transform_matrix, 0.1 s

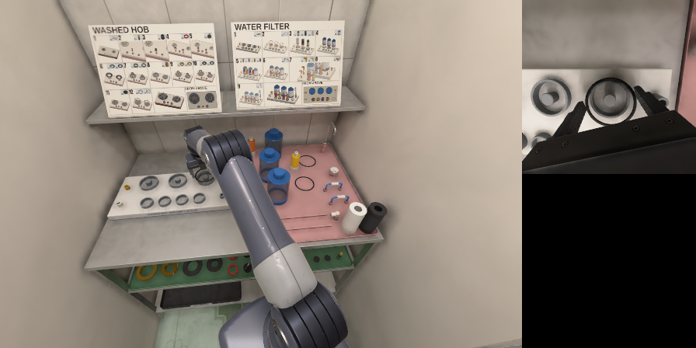R 735 57 84, 21 -1 -98, -4 -100 0, 91. Base. Camera 16 119 738, 64 -30 -70, -43 -90 0
matrix: 0.977 -0.036 0.209 0.735 -0.034 -0.999 -0.012 0.057 0.210 0.004 -0.978 0.084; gripper: 0.091
base: 0.000 0.000 0.000

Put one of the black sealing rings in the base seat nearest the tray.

matrix: 0.977 -0.036 0.209 0.736 -0.034 -0.999 -0.012 0.058 0.209 0.004 -0.978 0.078; gripper: 0.080
